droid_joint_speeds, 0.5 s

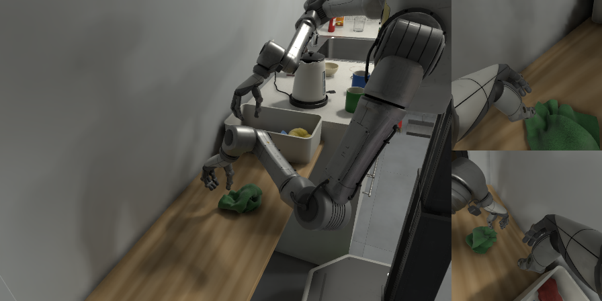R joints 62 57 -90 125 32 -40 75, 530 -62 233, -15 21 -97, 82 57 0, 39, tips 14 23 134, 25 78 136, 7 79 135, -11 79 132. L joints 14 24 -41 104 7 -74 42, 559 155 67, -11 2 -99, -99 11 11, 35, tips 14 -25 134, 25 -76 136, 7 -77 135, -11 -77 131. Torso joints 918. Camera 139 1014 818, 35 -77 -54, -92 -38 -6

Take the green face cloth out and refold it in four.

[0.00, 0.00, 0.00, 0.00, 0.00, 0.00, 0.00, 0.62, 0.000, 0.000, 0.000, 0.000, 0.000, 0.000, 0.000, 0.000, 0.000, 0.000, 0.000, 0.000, 0.00, -0.05, -0.03, -0.12, -0.05, 0.09, 0.02, 0.66, 0.000, 0.000, 0.000, 0.000, 0.000, 0.000, 0.000, 0.000, 0.000, 0.000, 0.000, 0.000, 0.000]
